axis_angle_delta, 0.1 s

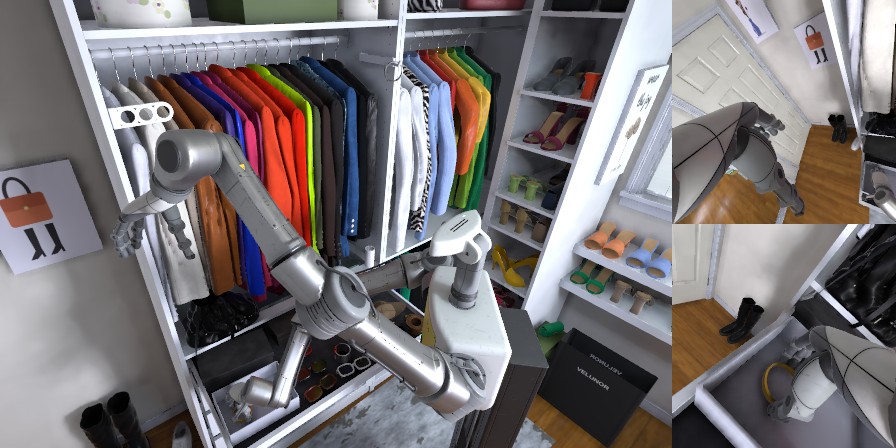R 713 76 19, 1 0 -100, 83 -56 0, 61, tips 12 11 134, 25 86 135, 6 90 135, -11 86 132. L 698 241 820, 0 0 -100, -100 0 0, 104, tips 9 10 133, 25 -112 135, 6 -113 135, -11 -113 131. Camera 269 774 1234, 13 -85 -52, -99 -16 0

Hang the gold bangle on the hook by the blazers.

right position: -0.1 0.0 -0.3; rotation: 0.57 0.82 0.08 0.3; gripper: 4.7; thumb: 0.1 1.4 -0.1; index: -0.1 -0.7 -0.1; middle: 0.0 -0.5 -0.1; ring: 0.0 -0.1 0.0
left position: 0.1 0.0 0.0; rotation: 0.58 -0.81 0.08 0.1
